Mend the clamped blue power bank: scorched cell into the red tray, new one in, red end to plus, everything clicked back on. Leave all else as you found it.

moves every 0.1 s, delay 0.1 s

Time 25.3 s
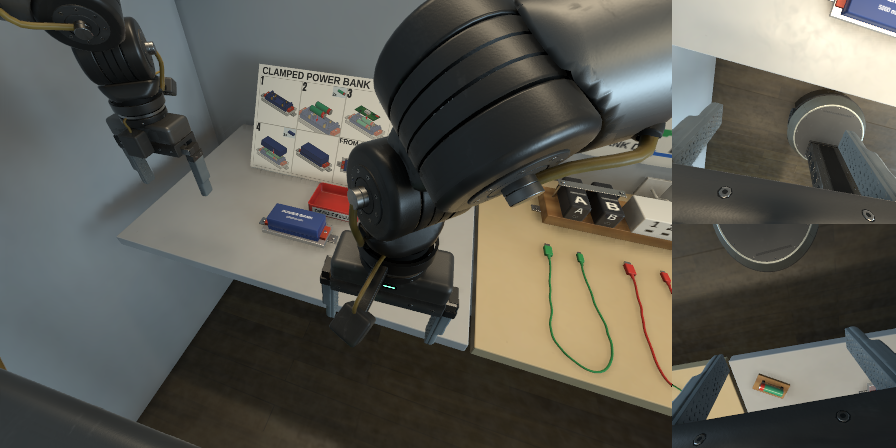C546 R514591297500600500404500528110e573503298 L429588360500600500596500472110e393495313

hold
B500500503
B500500512
B500500526
L498500499 B500500539
B500500550
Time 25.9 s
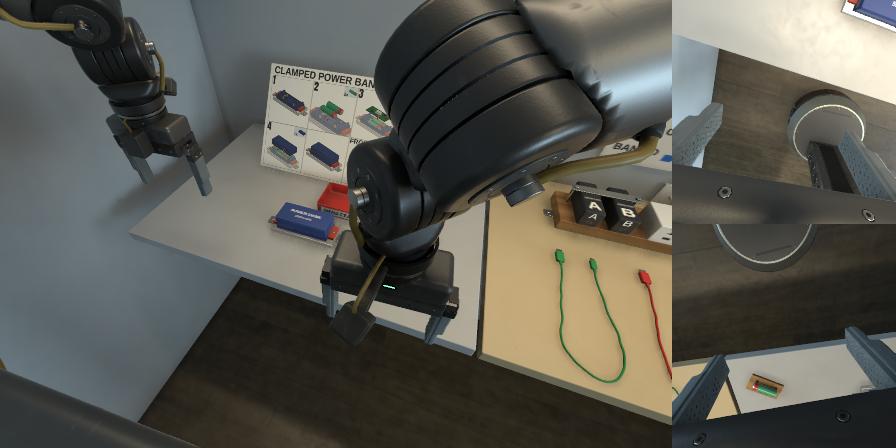C546 R513591297500600500404500528110e573503298 L429588360500600500596500472110e392495313

B500500560
B500500568
R499500499 L499499499 B500500574
B500500579
L499500499 B500500580
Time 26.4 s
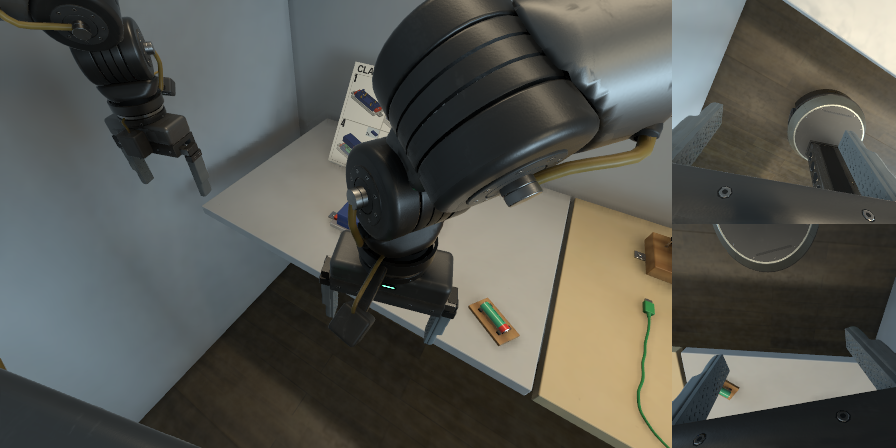C546 R513591297500600500404500528110e573503298 L429588360500600500596500472110e392495313

B500500581
B500500578
B500500572
B500500566
B500500557
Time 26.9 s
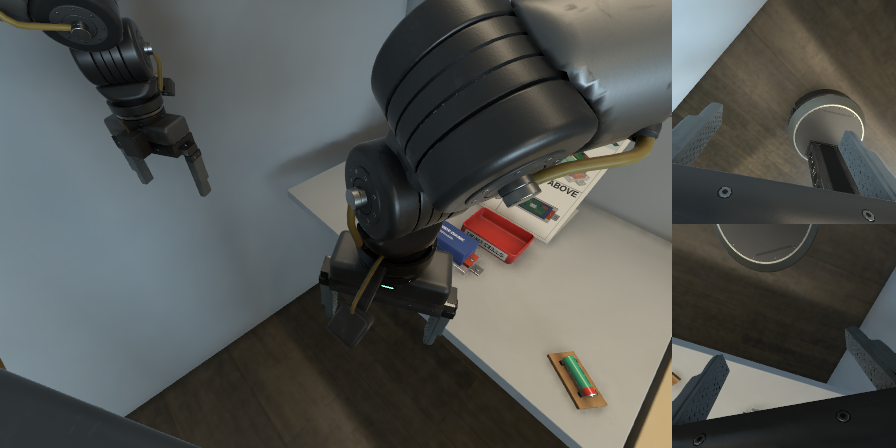C546 R513591297500600500404500528110e575503296 L429588360500600500596500472110e395495315

B500500547
B500500536
L502499500 B500500523
R502500500 L503499501 B500500511
hold
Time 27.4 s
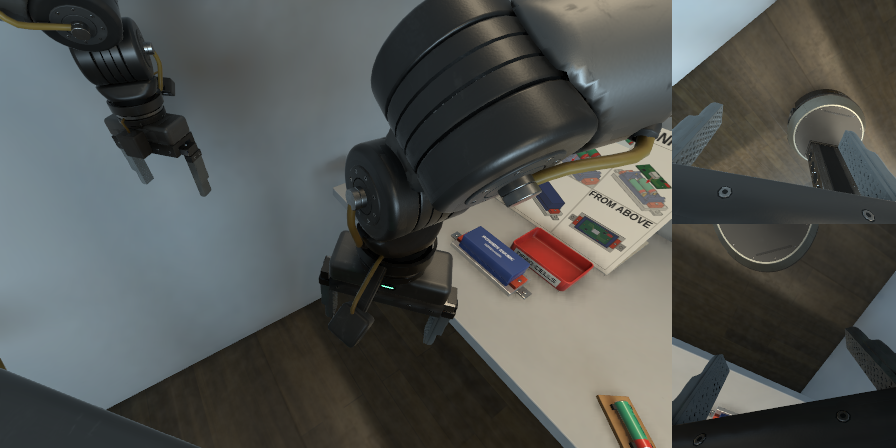C546 R513591297500600500404500528110e573503298 L429588360500600500596500472110e393495313

hold
R501500500 L501500500
hold
hold
hold
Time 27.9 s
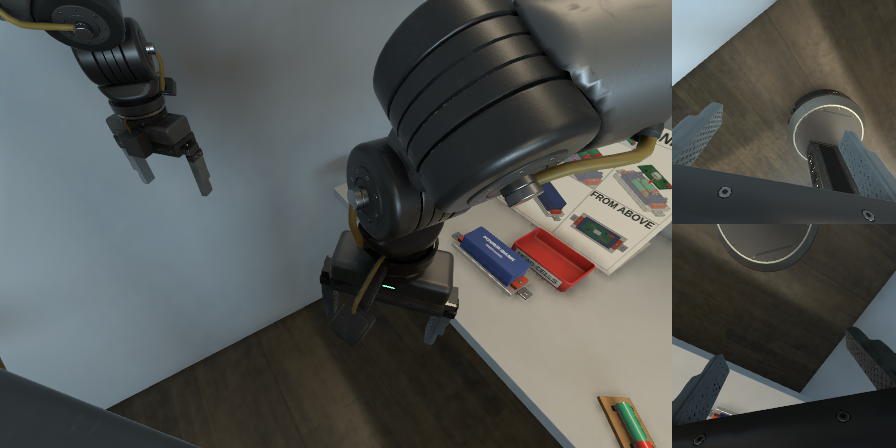C546 R514591297500600500404500528110e573503298 L429588360500600500596500472110e393495313

hold
R504503503500503500468
R509506508500508500500
R518509516500516500500
R527510524500523500500
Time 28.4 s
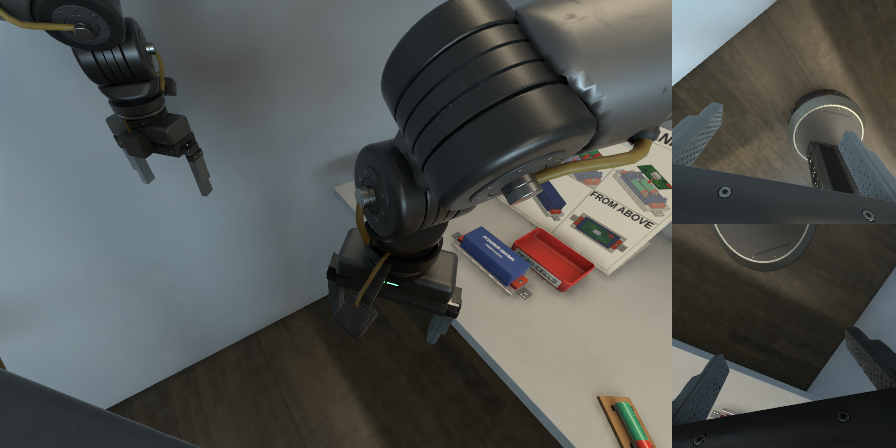C546 R516592299500600500406500535110e575504298 L429588360500600500596500472110e393495313

R534512530500529500500e528506498
R537512533500532500500e527502495
R538512535501533500500e527506496
R537512535501533500500
R538512534500533500500
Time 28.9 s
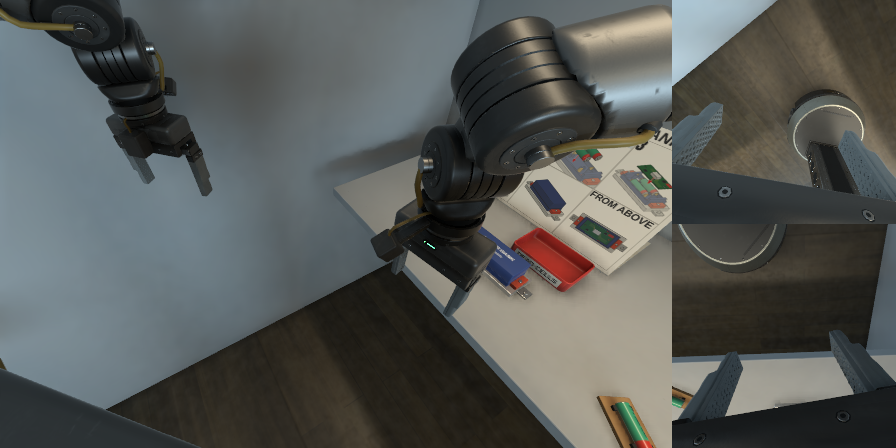C546 R534599316500600500438500579078e588508298 L429588360500600500596500472110e393495313

R538512534500532500500
R538513535501533499500
R537513534501533499500
R536513533500532500500e509506499
R537514534500532500500e506506500
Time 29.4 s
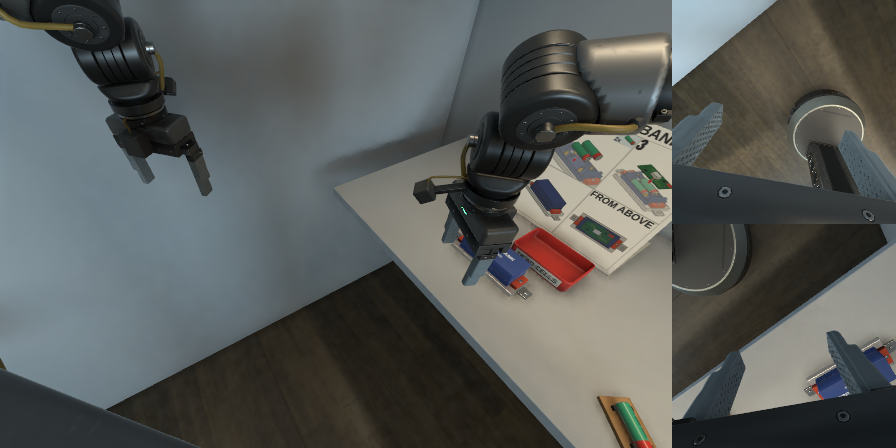C546 R555606335500600499499501600078e600517298 L429588360500600500596500472110e393495313

R536514534501532499500
R537516534501533499500
R536516533501532500500
R536517534501532500500
R536520533501531500500
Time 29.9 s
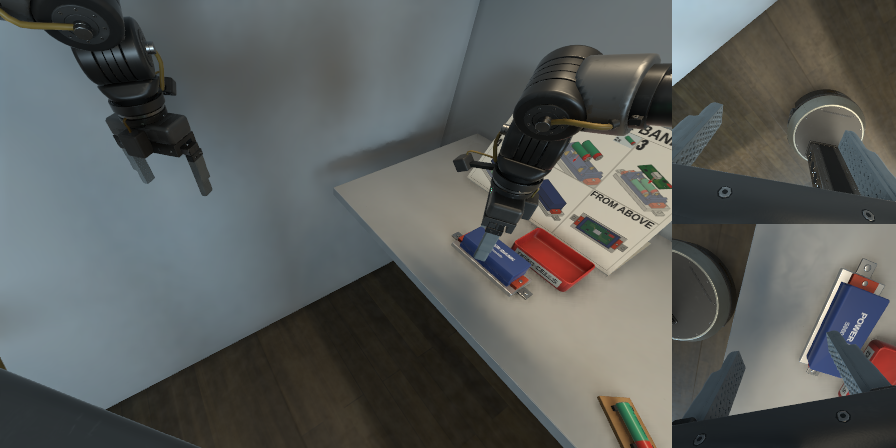C546 R572613351500600499550501587078e602524300 L429588360500600500596500472110e393495313

R533522532500530499500
R529524528500527499500
R523525523501522500500
R515522515501513500500
R507516507501506499500
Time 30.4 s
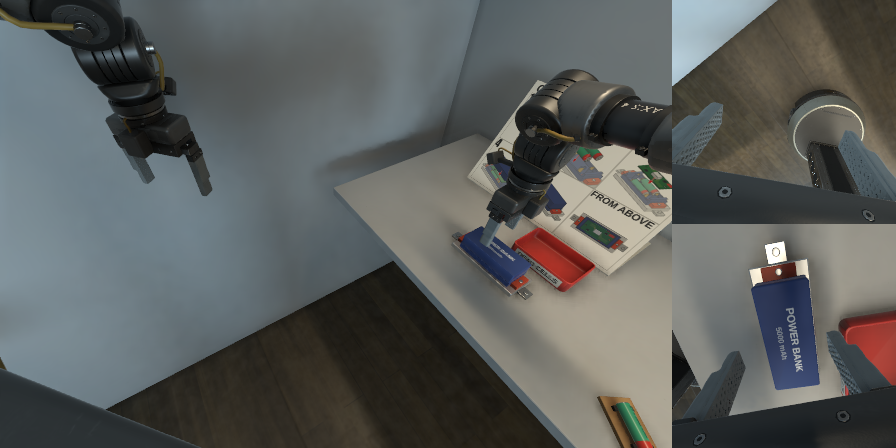C546 R589626366499600499585501553078e596540306 L429588360500600500596500472110e393495313

R501508502501502499500
hold
hold
hold
R500504496
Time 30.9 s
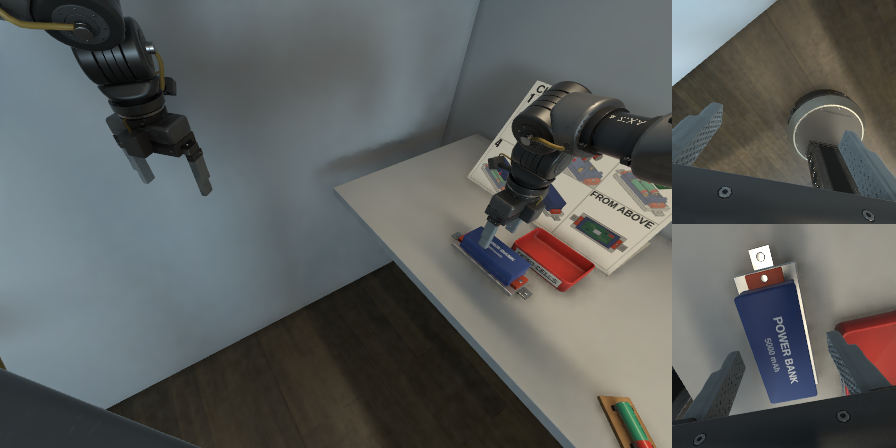C546 R589628366500600500586500551078e596542307 L429588360500600500596500472110e393495313

R501509491
R501516489
R502521491
R501520495
R500515498
